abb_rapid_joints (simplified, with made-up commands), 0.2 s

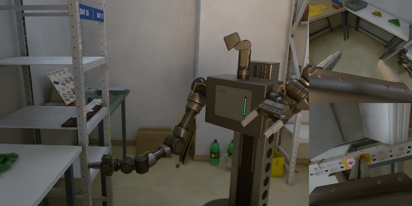R joints 30 1 6 54 39 4 -88, 713 -487 670, 71 -70 -5, -3 3 -100, 5. L joints 1 121 17 142 -35 -9 -39, 465 328 1053, 77 -28 -58, -34 -94 0, 110. Torso joints 575. Base. Camera 1327 806 1380, -62 -74 -25, -77 64 0
T_ROB_R: MoveAbsJ [29.7,0.5,6.4,53.7,38.9,4.1,-87.8], v10, fine, tool0;
T_ROB_R: g_MoveTo 4.7;
T_ROB_L: MoveAbsJ [1.2,121.3,17.4,142.3,-35.4,-8.5,-39.5], v10, fine, tool0;
T_ROB_L: g_MoveTo 110.0;
Set_torso [574.8];
Set_base [0.0,0.0,0.0];

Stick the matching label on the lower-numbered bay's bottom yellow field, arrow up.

T_ROB_R: MoveAbsJ [30.2,0.7,6.6,52.6,38.6,4.6,-87.5], v30, fine, tool0;
T_ROB_R: g_MoveTo 7.3;
T_ROB_L: MoveAbsJ [1.0,121.5,17.5,142.2,-35.3,-8.6,-39.4], v10, fine, tool0;
Set_base [0.2,0.0,0.0];
